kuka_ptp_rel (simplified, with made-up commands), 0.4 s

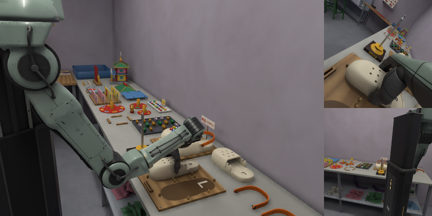R joints -66 23 88 38 -103 -73, 177 526 55, 0 1 -100, -87 49 0, 73, tips 19 11 149, 27 103 150, 5 103 150, -16 102 145. Torso joints 642. Base. Camera 689 -320 667, -53 78 -33, 82 57 4

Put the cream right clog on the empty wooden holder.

PTP_REL {A1 0.01, A2 -0.02, A3 0.07, A4 0.01, A5 -0.04, A6 0.02}
GRIP(83.8)
SET_thumb({thumb_x 0.1, thumb_y -21.2, thumb_z 0.8})
SET_index({index_x 0.3, index_y 16.0, index_z -0.1})
SET_middle({middle_x -0.2, middle_y 10.7, middle_z 0.2})
SET_ring({ring_x -0.4, ring_y 9.6, ring_z 0.0})
